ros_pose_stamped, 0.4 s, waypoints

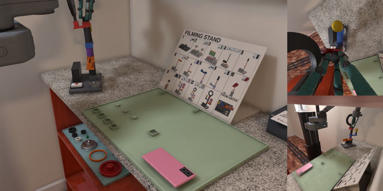R 483 339 1207, -19 -1 -98, 94 28 -19, 31. Camera -2 -810 1386, 52 74 -43, 82 -57 -1
pose: {position: {x: 0.4825, y: 0.3386, z: 1.2067}, orientation: {x: -0.597, y: -0.797, z: 0.062, w: 0.074}}
gripper: {position: 0.0312}

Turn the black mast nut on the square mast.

pose: {position: {x: 0.4806, y: 0.3395, z: 1.2057}, orientation: {x: -0.389, y: -0.915, z: 0.086, w: 0.065}}
gripper: {position: 0.0414}
